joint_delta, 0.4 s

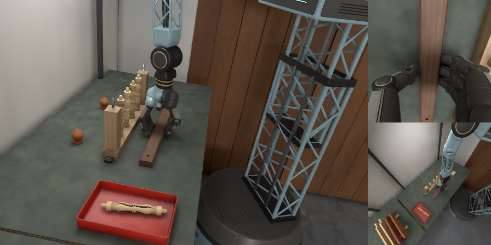R joints -4 74 5 109 50 -6 -23, 562 69 24, 0 0 -100, 93 -38 0, 38, tips 0 -31 175, 30 30 178, 0 30 178, -30 30 178. Torso joints 809. Camera 772 954 571, -28 -83 -49, -96 25 13

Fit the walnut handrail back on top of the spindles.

R492470492522503511504485t500530488i500483495m500483495r500484495
